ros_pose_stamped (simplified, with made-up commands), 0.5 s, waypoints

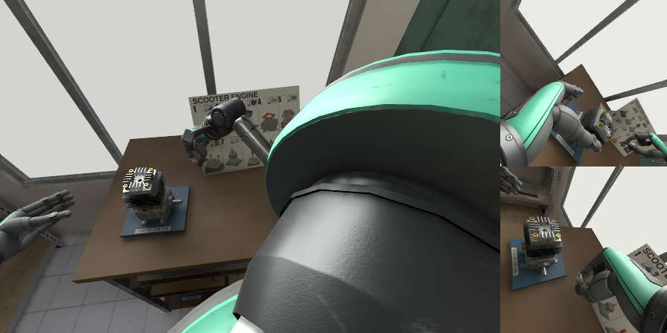R 429 -321 199, 4 14 -99, 100 -4 4, 5, tips 14 31 124, 16 58 125, 6 45 63, -11 43 56, -22 42 51. L 564 -23 216, -23 -97 -12, -92 17 35, 96, tips 15 12 123, 21 -106 124, 4 -106 125, -13 -107 122, -28 -104 102. Base. Head -54 48. Camera 47 -64 643, 39 -55 -74, -81 -58 0
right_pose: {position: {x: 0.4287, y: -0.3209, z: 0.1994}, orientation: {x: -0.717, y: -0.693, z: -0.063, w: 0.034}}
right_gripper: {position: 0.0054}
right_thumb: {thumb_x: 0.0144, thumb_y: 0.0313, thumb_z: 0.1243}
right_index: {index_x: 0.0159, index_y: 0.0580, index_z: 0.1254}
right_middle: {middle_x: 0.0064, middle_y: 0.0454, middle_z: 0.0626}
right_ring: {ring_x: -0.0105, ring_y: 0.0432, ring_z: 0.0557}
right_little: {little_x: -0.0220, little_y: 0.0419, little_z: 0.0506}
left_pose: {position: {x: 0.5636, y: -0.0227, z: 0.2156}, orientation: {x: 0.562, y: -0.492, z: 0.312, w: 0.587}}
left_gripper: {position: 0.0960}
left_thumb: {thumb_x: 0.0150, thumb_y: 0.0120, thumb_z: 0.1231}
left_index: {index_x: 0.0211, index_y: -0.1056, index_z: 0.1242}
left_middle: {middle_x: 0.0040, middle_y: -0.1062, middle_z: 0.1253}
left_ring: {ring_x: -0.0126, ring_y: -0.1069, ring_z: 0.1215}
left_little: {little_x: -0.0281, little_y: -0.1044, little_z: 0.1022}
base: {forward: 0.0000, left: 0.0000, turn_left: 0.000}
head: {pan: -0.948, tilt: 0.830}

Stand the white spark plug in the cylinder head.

right_pose: {position: {x: 0.4811, y: -0.2508, z: 0.2527}, orientation: {x: -0.702, y: -0.657, z: -0.210, w: 0.178}}
right_gripper: {position: 0.0000}
right_thumb: {thumb_x: 0.0146, thumb_y: 0.0431, thumb_z: 0.1211}
right_index: {index_x: 0.0179, index_y: 0.0474, index_z: 0.1217}
right_middle: {middle_x: 0.0063, middle_y: 0.0446, middle_z: 0.0632}
right_ring: {ring_x: -0.0103, ring_y: 0.0428, ring_z: 0.0557}
right_little: {little_x: -0.0216, little_y: 0.0418, little_z: 0.0505}
left_pose: {position: {x: 0.5636, y: -0.0225, z: 0.2156}, orientation: {x: 0.561, y: -0.492, z: 0.312, w: 0.587}}
